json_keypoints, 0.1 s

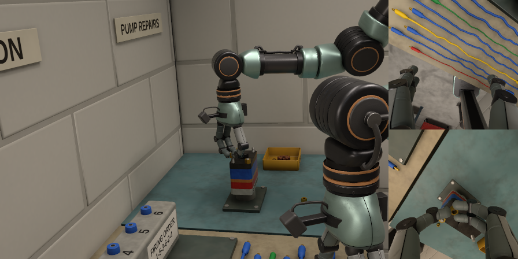R 520 -404 138, 0 0 -100, 28 -96 0, 2, tips 0 -12 129, 12 7 131, -12 8 131. L 545 237 162, 0 0 -100, 0 -100 0, 126, tips 0 75 145, 12 -74 147, -12 -74 147. Base. Camera 789 687 521, -15 -95 -26, -98 18 -8
{"right": {"points": [520.8, -403.8, 258.2, 517.2, -393.1, 138.2, 523.5, -414.6, 138.2], "thumb": [0.0, -11.8, 128.8], "index": [11.5, 7.4, 130.8], "middle": [-11.5, 7.9, 130.7]}, "left": {"points": [545.3, 236.8, 282.4, 545.1, 163.9, 162.2, 545.1, 310.0, 162.5], "thumb": [0.0, 75.1, 145.4], "index": [11.5, -74.1, 146.5], "middle": [-11.5, -74.1, 146.5]}, "base": [0.0, 0.0, 0.000]}

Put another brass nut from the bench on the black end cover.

{"right": {"points": [521.0, -403.9, 250.9, 517.9, -394.2, 130.9, 523.5, -413.4, 130.9], "thumb": [0.0, -9.3, 126.9], "index": [11.5, 5.3, 129.2], "middle": [-11.5, 5.0, 128.7]}, "left": {"points": [545.6, 236.8, 282.3, 545.3, 164.1, 162.1, 545.3, 310.2, 162.5]}, "base": [0.0, -0.1, 0.000]}
